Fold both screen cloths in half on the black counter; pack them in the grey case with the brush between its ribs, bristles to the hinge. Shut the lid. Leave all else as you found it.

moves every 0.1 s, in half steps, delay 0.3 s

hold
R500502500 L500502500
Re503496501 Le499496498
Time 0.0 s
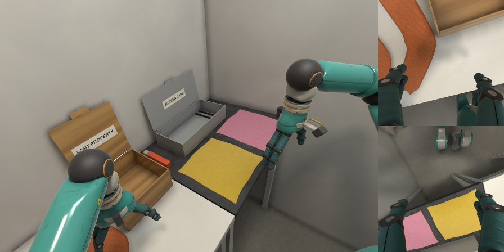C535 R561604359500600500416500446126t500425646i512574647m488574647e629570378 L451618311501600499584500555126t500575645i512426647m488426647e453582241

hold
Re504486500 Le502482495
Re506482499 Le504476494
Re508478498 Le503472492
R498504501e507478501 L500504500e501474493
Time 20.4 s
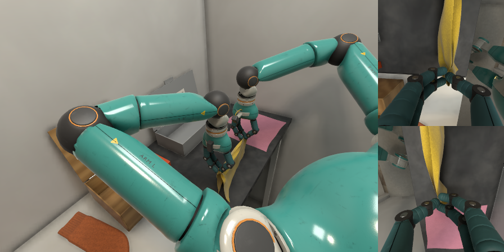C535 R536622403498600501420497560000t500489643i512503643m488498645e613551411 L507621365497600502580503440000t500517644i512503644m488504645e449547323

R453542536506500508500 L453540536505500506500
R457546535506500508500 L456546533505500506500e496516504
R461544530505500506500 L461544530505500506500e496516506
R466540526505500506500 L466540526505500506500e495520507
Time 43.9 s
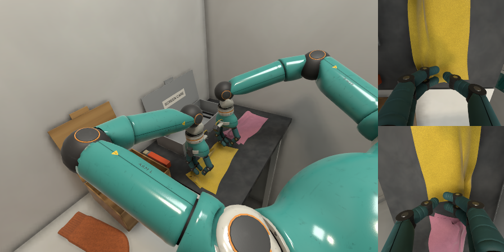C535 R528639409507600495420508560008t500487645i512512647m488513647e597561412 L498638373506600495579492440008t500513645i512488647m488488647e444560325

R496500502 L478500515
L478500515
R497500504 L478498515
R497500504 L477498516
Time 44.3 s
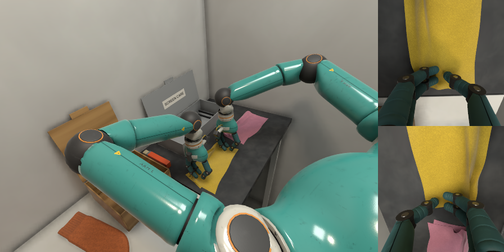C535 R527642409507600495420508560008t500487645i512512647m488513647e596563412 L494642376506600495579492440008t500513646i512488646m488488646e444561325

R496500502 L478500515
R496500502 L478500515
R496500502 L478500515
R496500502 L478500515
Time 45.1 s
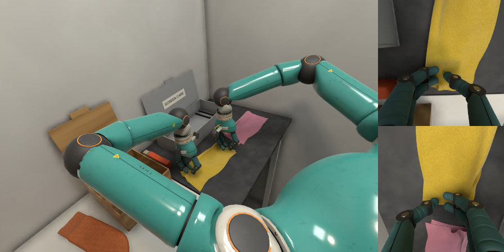C535 R526642410507600495420509560008t500487645i512512647m488513647e595564412 L486642381506600495579492440008t500513646i512488646m488488646e443563324

R480396514506500508500 L526394480506500508500m500494500e509444478
R473398518509500509500 L536398473508500512500m500499500e513444480
R478430515506502508500 L525432479506500508500m500501500
R490474507 L509474491502500504500
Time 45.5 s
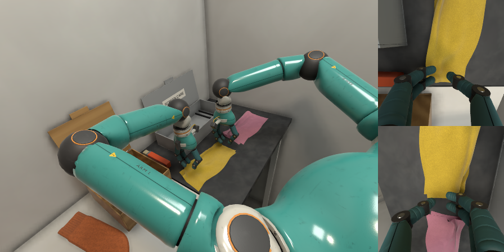C535 R523625413502600498420503560022t500480645i512519647m488519647e596557410 L490624379503600498580497439024t500521646i512481647m488479647e444555321

R497498504500500500500
hold
hold
R487538504500508500500 L476538514500508500500
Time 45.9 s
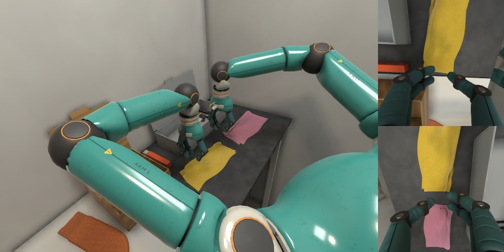C535 R520619414500600500420500560023t500479645i512520647m488520647e596554409 L492618377500600500580500439024t500521646i512481647m488480647e445551319

R473576509500516500500 L452576526500516500500
R468592511500518500500e463544503 L445590529500518500500
R471582510500516500500e466536499 L454582525500516500500e491536509
R485570505 L473570513500510500500e497526513
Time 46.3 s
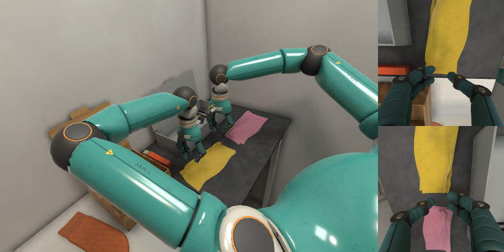C535 R517629415500600500425500566023t500479645i512520647m488520647e592558409 L486629380500600500575500434024t500521646i512481647m488480647e444555320

R495554503501504502500t500504500i500495500m500496500 L489554505t500495500i500505500m500505500
R502532499t500505500i500494500m500495500 L500530500t500494500i500506500m500506500
R504510496t500505500i500494500m500495500 L503508496t500494500i500506500m500506500
R504504496t500499500i500494500m500495500 L503506496t500501500i500506500m500506500
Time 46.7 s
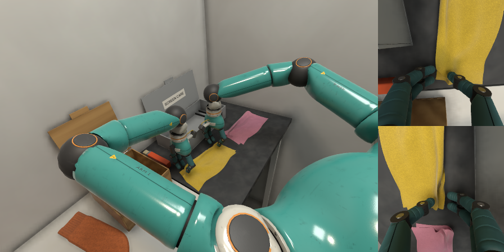C535 R514642416500600500429500571022t500480645i512519647m488519647e587565409 L481642383500600500571500429022t500520646i512481647m488481647e443562323

R503504496i500494500m500495500 L504506498t500502500i500506500m500506500
R503504496i500494500m500495500 L503506496i500507499m500506500
R506504495i500493500m500495500 L506506495i500507499m500506499
R508504494i500492499m500495500 L507506492i500507499m500506499
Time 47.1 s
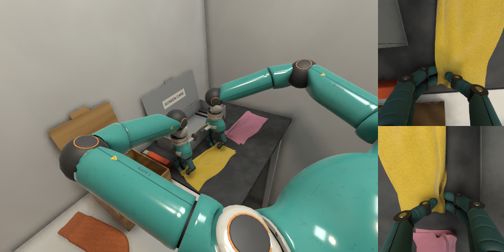C535 R514643415499600500429499571012t500483645i512513647m488512647e588565410 L481642382500600500571500429012t500517645i512488647m488489647e443562322

R508506494i500491499m500495500 L507506492i500507500m500506500
Ri500492499m500494500 Li500507499
Ri500492499m500494500 Li500508499m500505500
Ri500492498m500494499 Li500510498
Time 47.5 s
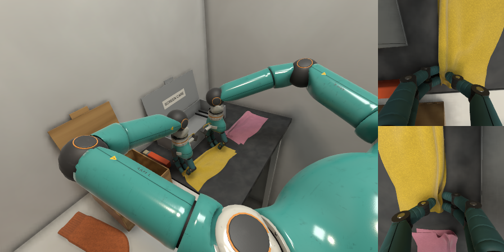C535 R515643415499600500429499571009t500482645i512509648m488507647e589565410 L482642382500600501571501429008t500517645i512490648m488495647e442562322

Rt500506498i500492496m500496497
Rt500512496i500489495m500493496 Lt500496499i500508497m500503499
Rt500515494i500488494m500491495 Lt500490497i500511495m500507497
Lt500485494i500514493m500511494
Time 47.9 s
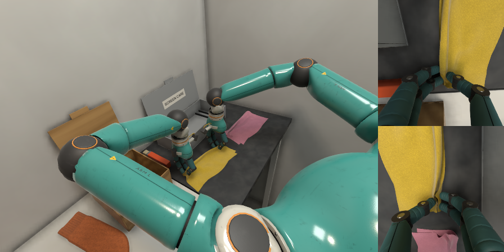C535 R515643414499600500429499571002t500483645i512503647m488501646e589565410 L482642382500600501571501430006t500518646i512491649m488499647e442562322

R502498499 L503500496t500485493i500514493m500511494
R504482498 L503484496t500486494
R504462496 L504464494500500500500
R507442492504500503500t500511496 L508444489504500503500i500508497
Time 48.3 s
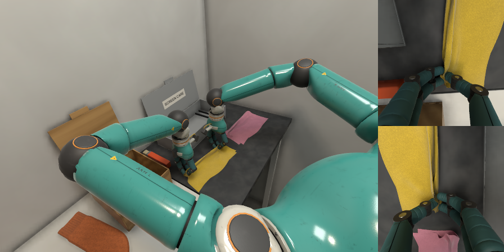C535 R516643414499600500429500571000t500486644i512500646m488501645e589565410 L482642381500600500571500429000t500515644i512499645m488500646e442562322

R511434490504500504500e524456495 L510434488504500504500
R513430489504500504500m500491496e528454493 L512430488504500504500
R511440490504500503500e521462492 L511438490504500504500
R505468493 L505466493
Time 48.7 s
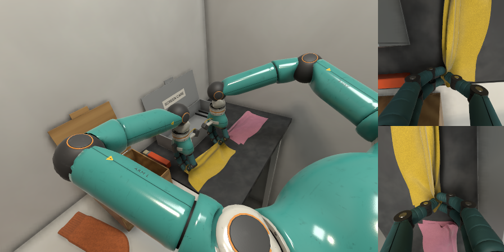C535 R517632413498600502429497571000t500487644i512500645m488501645e593559409 L484632380498600502571503429000t500514644i512500645m488500646e443557319

R502490499t500511495m500490495
R500500500500500500500
hold
hold
